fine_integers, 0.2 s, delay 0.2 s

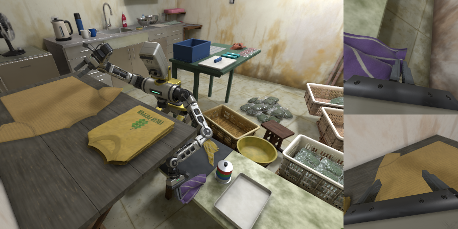R 515 -226 640, 81 -35 -46, -39 -92 1, 110. L 526 468 26, 36 46 -82, 93 -20 30, 7. Base. Camera 1018 773 1003, -68 -47 -56, -56 83 -2
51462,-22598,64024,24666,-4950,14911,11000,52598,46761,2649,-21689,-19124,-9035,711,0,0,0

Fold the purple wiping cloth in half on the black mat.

51444,-22616,64051,24665,-4950,14912,11000,52917,46711,2676,-21695,-19101,-9025,575,0,-1,-1
